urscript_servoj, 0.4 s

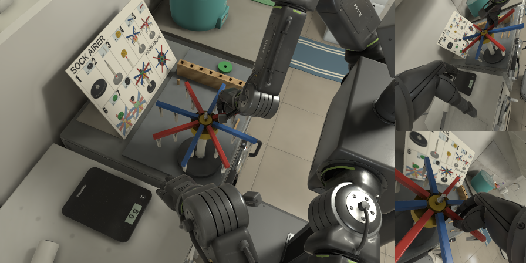R joints 138 -3 -123 124 102 -74 154, 374 -19 230, 2 -1 -100, 70 -71 2, 7, tips 12 30 104, 20 49 106, 5 50 105, -9 36 47, -18 35 42. L joints 100 96 -68 134 108 -81 7, 337 306 343, -6 5 -100, -82 57 8, 81, tips 13 10 103, 18 -89 104, 3 -90 105, -11 -90 102, -24 -88 86. Torso joints 785. Base. Camera 264 512 939, 18 -52 -83, -91 -42 7
servoj([2.4033, -0.0609, -2.1476, 2.1563, 1.7724, -1.2995, 2.6953]) # right
rq_move(232) # right
set_thumb([0.012, 0.030, 0.104]) # right
set_index([0.020, 0.049, 0.106]) # right
set_middle([0.005, 0.050, 0.105]) # right
set_ring([-0.009, 0.036, 0.047]) # right
set_little([-0.018, 0.035, 0.042]) # right
servoj([1.7412, 1.6813, -1.1855, 2.3454, 1.8879, -1.4132, 0.1194]) # left
rq_move(0) # left
set_thumb([0.013, 0.010, 0.103]) # left
set_index([0.018, -0.089, 0.104]) # left
set_middle([0.003, -0.090, 0.105]) # left
set_ring([-0.011, -0.090, 0.102]) # left
set_little([-0.024, -0.088, 0.086]) # left
set_torso([0.785])
set_base([0.000, 0.000, 0.0000])

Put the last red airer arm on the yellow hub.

servoj([2.3787, -0.0463, -2.1314, 2.1545, 1.7580, -1.3311, 2.6989]) # right
rq_move(217) # right
set_thumb([0.012, 0.027, 0.105]) # right
set_index([0.020, 0.052, 0.105]) # right
set_middle([0.005, 0.052, 0.105]) # right
set_ring([-0.009, 0.035, 0.047]) # right
set_base([0.000, 0.000, -0.0004])
